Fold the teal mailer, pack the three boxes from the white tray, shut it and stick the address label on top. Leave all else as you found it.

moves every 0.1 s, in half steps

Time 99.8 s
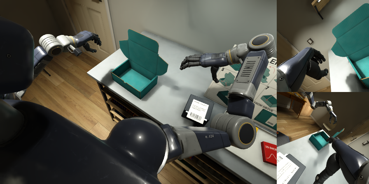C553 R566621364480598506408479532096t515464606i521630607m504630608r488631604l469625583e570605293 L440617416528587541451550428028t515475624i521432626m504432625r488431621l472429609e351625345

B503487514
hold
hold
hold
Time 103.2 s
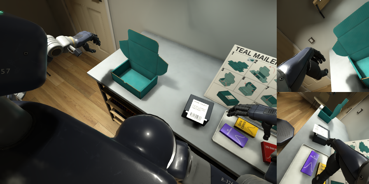C553 R608641310500600500431500572096t515475615i521619616m504619618r488620614l472616593e571607249 L439617415527587542453550427028t515475624i521432626m504432625r488431621l472429609e353625343

R503580492t500502501i501500500m500499500
R503576492t500505502i500498501m500498500e490530501
R500566496t500497499i500500501m500501500e490524501
R498552496e494520503
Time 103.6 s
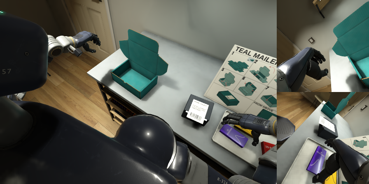C553 R609660309500600500431500572096t515480618i521617617m504617618r488619615l472616594e569614249 L440617415527587542453550427028t515475624i521432626m504432625r488431621l472429609e353625343

R501532494e498510504
R507514491
R509504489
R507504489t500501501i500494504m500495503r500495503l500496503
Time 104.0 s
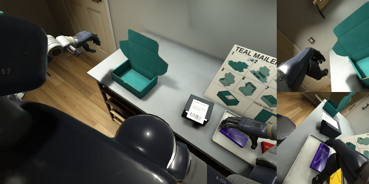C553 R611665307500600500431500572096t515476616i521618617m504619618r488619615l472616594e569615250 L439617415527587542453550427028t515475624i521432626m504432625r488431621l472429609e353625343

R503506494t500511506i500486507m500487507r500487507l500489508
R496510500t500512506i500485507l500489508
Rt500510505i500490505m500486505r500489504l500491506
R500514496i500493503m500496501r500496501l500497502
